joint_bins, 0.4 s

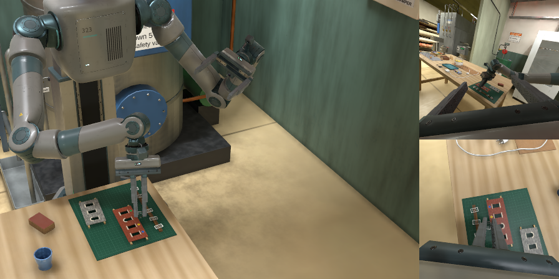R joints 61 23 -57 91 -141 104 74, 732 -175 37, 35 -16 -92, -43 -90 0, 14. L joints 21 29 15 125 -81 76 -4, 542 205 281, 41 -91 -7, -83 -40 39, 128. Torso joints 673. Camera 1858 -720 1104, -69 48 -54, 55 83 3

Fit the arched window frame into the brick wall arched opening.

148 126 101 108 152 138 213 23 128 128 128 128 128 128 128 255 128
